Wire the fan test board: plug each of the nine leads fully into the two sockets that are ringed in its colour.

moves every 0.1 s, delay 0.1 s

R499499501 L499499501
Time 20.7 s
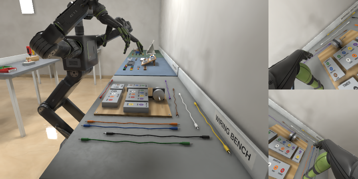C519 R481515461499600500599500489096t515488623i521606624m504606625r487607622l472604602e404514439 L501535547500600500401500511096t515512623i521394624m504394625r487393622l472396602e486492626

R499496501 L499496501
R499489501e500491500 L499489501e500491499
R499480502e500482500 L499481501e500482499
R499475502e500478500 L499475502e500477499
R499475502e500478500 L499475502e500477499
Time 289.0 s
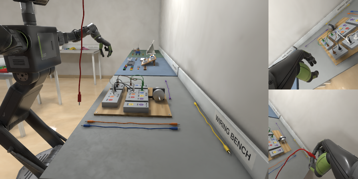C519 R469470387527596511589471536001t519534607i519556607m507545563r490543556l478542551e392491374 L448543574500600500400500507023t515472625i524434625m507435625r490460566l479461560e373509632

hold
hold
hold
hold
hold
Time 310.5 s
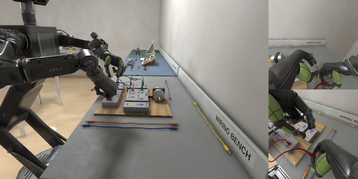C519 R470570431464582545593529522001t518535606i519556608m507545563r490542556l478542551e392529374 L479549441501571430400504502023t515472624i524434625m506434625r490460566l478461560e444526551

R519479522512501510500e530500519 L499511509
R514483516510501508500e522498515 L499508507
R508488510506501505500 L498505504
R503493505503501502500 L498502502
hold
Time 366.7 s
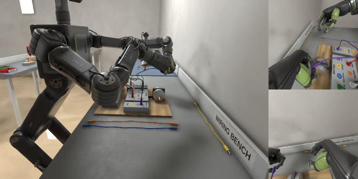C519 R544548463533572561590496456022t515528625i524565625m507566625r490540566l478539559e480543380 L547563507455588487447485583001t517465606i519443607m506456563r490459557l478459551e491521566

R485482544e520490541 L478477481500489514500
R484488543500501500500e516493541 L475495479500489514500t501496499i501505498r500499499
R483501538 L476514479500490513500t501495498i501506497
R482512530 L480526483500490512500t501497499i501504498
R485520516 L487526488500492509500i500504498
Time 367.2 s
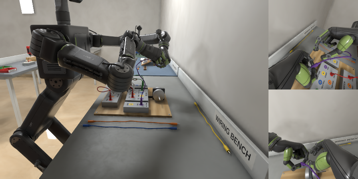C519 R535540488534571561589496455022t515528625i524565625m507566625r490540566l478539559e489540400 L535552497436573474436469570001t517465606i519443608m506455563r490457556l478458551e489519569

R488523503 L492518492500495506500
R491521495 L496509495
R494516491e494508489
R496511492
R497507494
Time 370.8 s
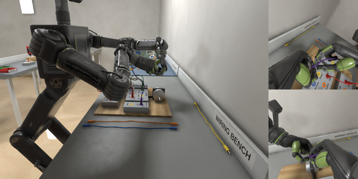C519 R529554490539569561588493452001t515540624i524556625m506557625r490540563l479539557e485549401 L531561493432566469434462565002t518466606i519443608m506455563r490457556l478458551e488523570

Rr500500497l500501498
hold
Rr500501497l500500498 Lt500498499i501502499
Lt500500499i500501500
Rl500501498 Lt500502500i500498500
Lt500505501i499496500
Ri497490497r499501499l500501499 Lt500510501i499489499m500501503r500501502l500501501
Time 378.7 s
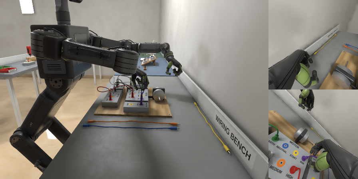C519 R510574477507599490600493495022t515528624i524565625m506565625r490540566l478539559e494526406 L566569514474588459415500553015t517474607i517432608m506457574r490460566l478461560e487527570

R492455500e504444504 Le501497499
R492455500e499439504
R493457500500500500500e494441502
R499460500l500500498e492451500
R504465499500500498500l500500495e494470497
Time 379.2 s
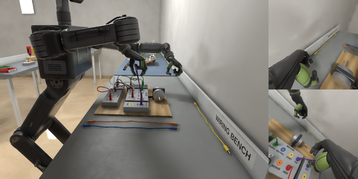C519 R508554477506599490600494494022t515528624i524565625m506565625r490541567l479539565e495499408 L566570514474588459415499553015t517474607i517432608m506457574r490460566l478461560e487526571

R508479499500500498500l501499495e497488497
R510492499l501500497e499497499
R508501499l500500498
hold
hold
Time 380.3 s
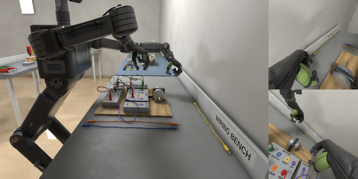C519 R512547477507599490600492494022t515528624i524565625m506565625r490540566l479539560e493491406 L566569514474588459415500553015t517474607i517432608m506457574r490460566l478461560e487526571

hold
hold
B497502500
B488508500
B476515500
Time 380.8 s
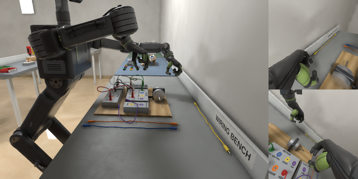C519 R511548477507599491600492494022t515528624i524565625m506565625r490540566l479539560e492491407 L565569515474588460415499553015t517474607i517432608m506457574r490460566l478461560e486526571

B464523500
B455528500
B451531500
B452531500
B456529500
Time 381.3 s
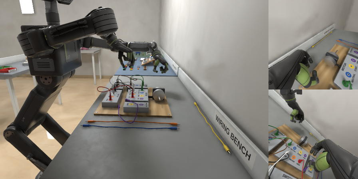C519 R489547493508599490600492495022t515528624i524565625m506565625r490540566l479539560e474491421 L543569531475588459415500553015t517474607i517432608m506457574r490460566l478461560e467526585

B463523500
B473517500
B486509500
hold
hold
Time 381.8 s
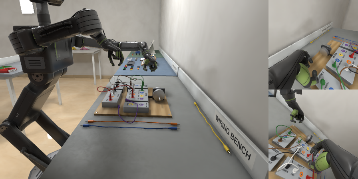C519 R474547504508599490600492494022t515528624i524565625m506565625r490540566l479539560e457492433 L529569541475588459415500553015t517474607i517432608m506457574r490460566l478461560e451526596

R502500498
hold
hold
hold
hold
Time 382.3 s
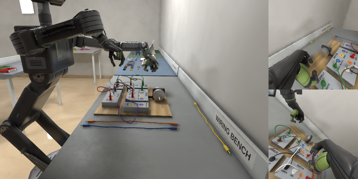C519 R476547503507599490600492494022t515528624i524565625m506565625r490540566l479539560e457491433 L530569541474588459415500553015t517474607i517432608m506457574r490460566l478461560e451526597

hold
hold
hold
R502499494500497500500t500502500m500499500 L495498496501499500500t500498499i500502499
R507500487500494500500t500507499i499497500m500496499r500500499l500501499 L490497492502498499500t500495498i501505498m500500498r500500498l501500498
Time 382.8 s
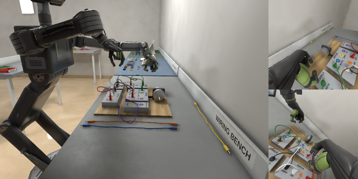C519 R476548503507599491600492495022t515528624i524565625m506565625r490540566l479539560e457491433 L530569540474588459415499553015t517474607i517432608m506457574r490460566l478461560e451526597

R514502476500490501500t500502499i499500500m500498499r499500500l500501500 L484496485503497499500t500498499i500502499m499500500r500500499l501500500
R519504467500486501500t500508498i499496499m500496498r500500499l500501499 L480496479504496499500t501495499i501504499m500500498r500500498l500500498
R520505461500483501500t500499500i501500500m500499500r500500501l500500501 L478496476505495498500t500501501i500500501m500500501r500500501l500500501
R518506458500482501500t500506499i500497499m500497499r500500499l500500499e479510444 L477496476505495498500t500497499i500504499m500500499r500500499l500500499
R514506456500482501500t501510497i499495499m500495499r500500497l501500497e474510446 L476496476505495498500t500502501i500498501m500500502r500500502l500500501
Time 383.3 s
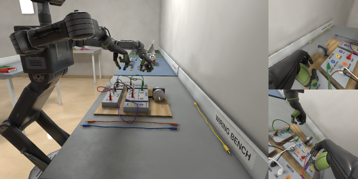C519 R485550488507599492598494519013t515534623i524563625m506561624r490540565l478539559e453495412 L521568531479591464411498546009t518470606i518436607m506457573r490460565l479461559e447524602

R510506456500482501500t500496501i500502501m500502501r500500501l501500500e470512448 L475496476505495499500i500498501
R506508455500481501500i501502501l500500501e466514451 L475496476505495499500
R502509454500481501500i501503501r500500502e463512456 L476496476505495499500
R496510454500482501500r500500501l500500501 L477495475504495498500
R492511455500482502500t500499501 L476496475505495498500
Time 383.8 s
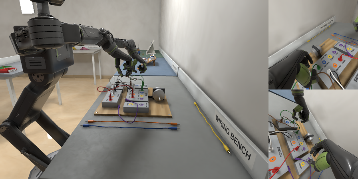C519 R489555464508600495586496551016t515531624i524563625m506563625r490540566l478539559e435501385 L508567519485595472407497538011t518471606i518435608m506457574r490460566l478461559e447519604

R487512457500482502500 L476496476505495499500
R484513459500482501500 L476497477505495499500
R480515462500481501500 L476497477505495499500
R477516464499481501500 L476497476505495499500e515494480
R473517467499481501500 L477496477505495499500
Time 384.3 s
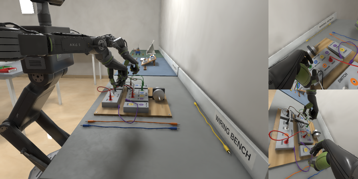C519 R481562441506600498564498577017t515531625i524563625m506563625r490540566l479539560e413508369 L496565506491597479404497528011t518471606i518435608m506457574r490460566l478461559e452518597

R470518470499481502500 L477496477505495498500
R468519473499481502500 L476497477505495498500
R467520476500481501500 L476497477505495499500
R466521480500482501500 L476497477505495499500
R465522483499482501500 L476497477505495499500
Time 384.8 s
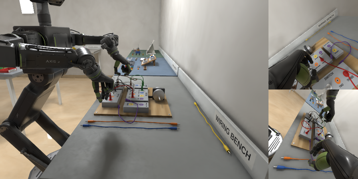C519 R464573425504600500534499594017t515531625i524563625m506563625r490540566l479539560e395512364 L484564493495599488402498519011t518471606i518435608m506457574r490460566l478461559e461515583

R465523487499482502500 L477496478505495498500
R468523490500484502500 L477496478505495498500e510493457
R476522493500488501500 L477497478505495499500e508492456
R485521496499493500500 L479498480504496499500
R492521499499497500500 L484499486503497499500
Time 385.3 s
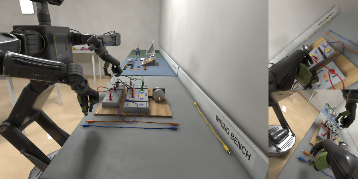C519 R449586419502600500507499600017t515531625i524563625m506563625r490540566l479539560e386513362 L472563481499600497400499509011t518471606i518435608m506457574r490460566l478461559e467512561

R498517500500499500500 L490497491502498499500
R500513501 L495498497
R500509501
L499499501500500500500
hold
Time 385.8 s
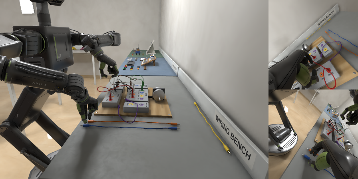C519 R448594419502600500505499600017t515531625i524563625m506563625r490540566l479539560e388516363 L468562477500600500400500506011t518471606i518435608m506457574r490460566l478461559e467512552

hold
hold
hold
R500499502
R500499503 L499499502
R500498503 L499499503
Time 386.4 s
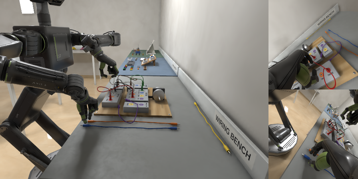C519 R448594419502600500506499600017t515531625i524563625m506563625r490540566l479539560e388516363 L468562477500600500400500506011t518471606i518435608m506457574r490460566l478461559e467512551

hold
hold
hold
R498501500
R497504500
R495507500
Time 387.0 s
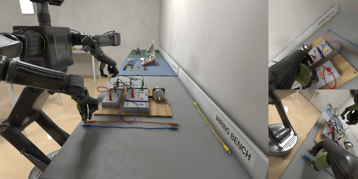C519 R448595419502600500506499600017t515531625i524563625m506563625r490540566l479539560e389516363 L468562477500600500400500506011t518471606i518435608m506457574r490460566l478461559e467512552

R494508500499501500500
R494508500
R496508501
R498508501
R499506501 L500500501
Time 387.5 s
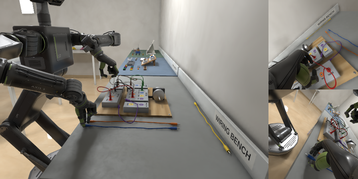C519 R446600419502600500506500600017t515531625i524563625m506563625r490540566l479539560e388516363 L468562477500600500400500506011t518471606i518435608m506457574r490460566l478461559e467512552

R500504501
R499502501 L499499501
R499500501
hold
hold
R499500499
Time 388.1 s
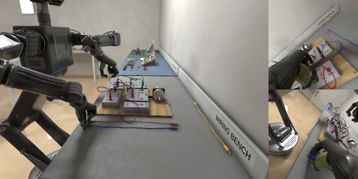C519 R446601419502600500506500600017t515531625i524563625m506563625r490540566l479539560e389517363 L468562477500600500400500506011t518471606i518435608m506457574r490460566l478461559e467512552

R499500497
R498499493t500499500
R498499490t500498500
R499499489
R499498490t500498500
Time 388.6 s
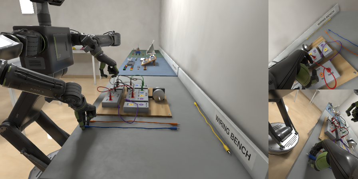C519 R445601416502600500506500600017t515531624i524563625m506563625r490540566l479539560e388517363 L468562477500600500400500506011t518471606i518435608m506457574r490460566l478461559e467512552

R498495493
R499491496
R499486499t500501500
R499483501
R499480501
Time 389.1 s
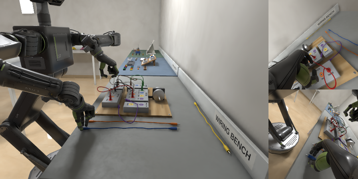C519 R445598412502600500506500600018t515529624i524563625m506563625r490540566l479539560e385515362 L468562477500600500400500506011t518471606i518435608m506457574r490460566l478461559e467512552

R499479500
R499482500
R500488501
R500494501
hold
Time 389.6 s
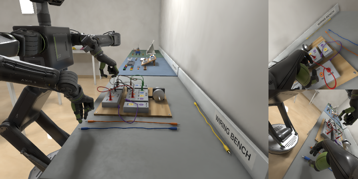C519 R445589412502600500506500600017t515530624i524563625m506563625r490540566l479539560e381514362 L468562477500600500400500506011t518471606i518435608m506457574r490460566l478461559e467512552

hold
R499496501
R499492501
R499486501
R499480501
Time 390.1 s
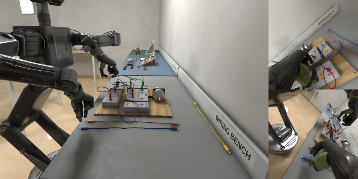C519 R445587412502600500506500600017t515530624i524563625m506563625r490540566l479539560e381514362 L468562477500600500400500506011t518471606i518435608m506457574r490460566l478461559e467512552

R499474501
R499471501
R499474502
R499481502
R499490501
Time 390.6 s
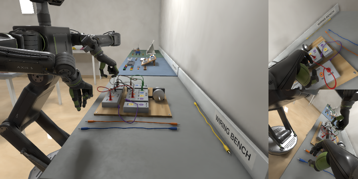C519 R445574412502600499506500600017t515530624i524563625m506563625r490540566l479539560e378512362 L468562477500600500400500506011t518471606i518435608m506457574r490460566l478461559e467512552

hold
hold
hold
B499503500
B498513500
R499498502 B496527500
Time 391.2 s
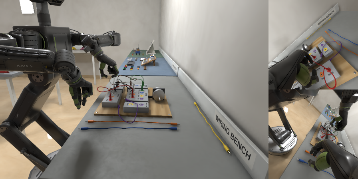C519 R445573412502600500506500600017t515530624i524563625m506563625r490540566l479539560e377512363 L468562478500600500400500506011t518471606i518435608m506457574r490460566l478461559e467512552

B494540500
B493551500
B492557500
B492559500
B492558501
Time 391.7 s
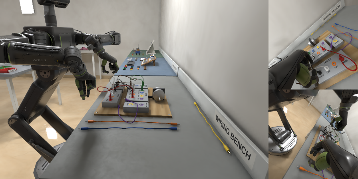C519 R443572439502600499506501600017t515530624i524563625m506563625r490540566l479539560e376512385 L466562505500600500400500506011t518471606i518435608m506457574r490460566l478461559e465512576

B492553501
B493544500
B495533500
B497520500
hold
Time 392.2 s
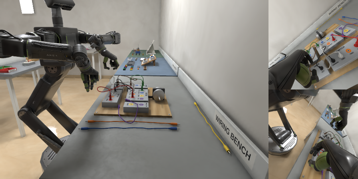C519 R441572464502600499506501600017t515530624i524563625m506563625r490540566l479539560e373512412 L464562529500600500400500506011t518471606i518435608m506457574r490460566l478461559e463512601

hold
hold
hold
hold
hold
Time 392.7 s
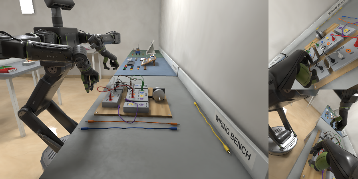C519 R441573462502600500506500600017t515530624i524563625m506563625r490540566l479539560e373512413 L464562528500600500400500506011t518471606i518435608m506457574r490460566l478461559e463512603

hold
hold
hold
hold
Ri500501500
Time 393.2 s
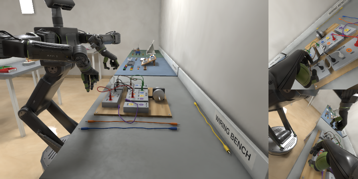C519 R441573463502600500506500600017t515530624i524563625m506563625r490540566l479539560e373512414 L464562529500600500400500506011t518471606i518435608m506457574r490460566l478461559e463512603

Rt500493501i500509502m499495496
Rt499480503i498520503m499483482
Rt500468501i496533501m499479463
Rt500466498i494530498m499488459
Rt501476496i495521496m501497470
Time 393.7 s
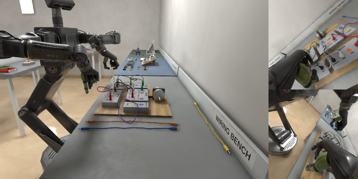C519 R441573463502600499506500600045t515506627i522590628m504543597r490540566l479539560e373512414 L464562529500600500400500506011t518471606i518435608m506457574r490460566l478461559e463512604

Rt500487497i495510497m501500488
Rm501500495
hold
Li499499501
Lt500504506i499494508m500500506
Lt500516515i499481516m499492527
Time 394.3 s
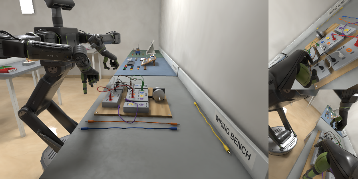C519 R441573463502600500506500600070t515488623i516604624m506543575r490540566l479539560e373512414 L464562529500600500400500506011t518471607i517434608m506457575r490460566l478461559e463512603

Lt501530517i501468515m498467545
Lt499532511i505471508m499444542
Lt498524503i505481501m501450523
Lt497513499i505495500m501473506
Li503497499m501486499
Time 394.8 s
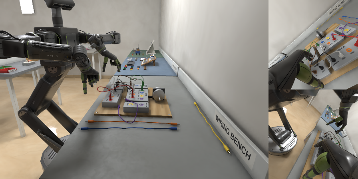C519 R441573463502600500506500600070t515488623i515604624m506543575r490540566l479539560e373512414 L464562529500600500400500506094t516509624i521396625m505404626r490460566l478461559e463512603

hold
Lm501494500
Lt500501500
Rt500501500i499499500 Lt500499501i500501501m500502501
R499498500500502500500t500511501i499488501 L500498503t500483501i500516501m500512500
R499498498500504500500t500515501i500488501 L502497506t500484501
